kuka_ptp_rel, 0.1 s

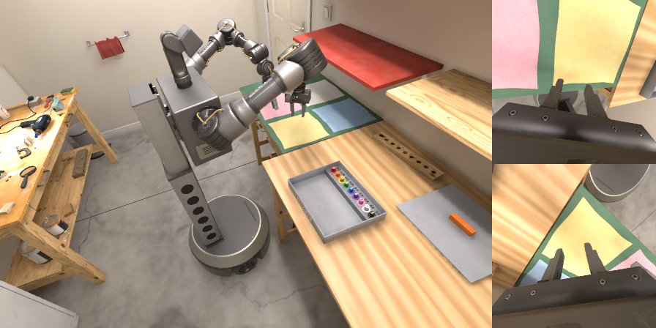R joints 119 13 -116 103 -66 23 -44, 506 -108 162, 0 0 -100, -68 73 0, 40. L joints 109 26 -115 112 -46 12 -15, 490 88 111, 0 -37 -93, -23 -90 36, 40. Torso joints 663. Base. Camera -57 -968 860, 20 69 -70, 89 -42 -16

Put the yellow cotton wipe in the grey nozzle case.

R: PTP_REL {A1 -0.11, A2 -0.09, A3 -0.51, A4 -0.01, A5 0.49, A6 -0.23, A7 3.94}
L: PTP_REL {A1 -0.22, A2 -0.51, A3 0.10, A4 -0.69, A5 -0.52, A6 0.23, A7 2.36}
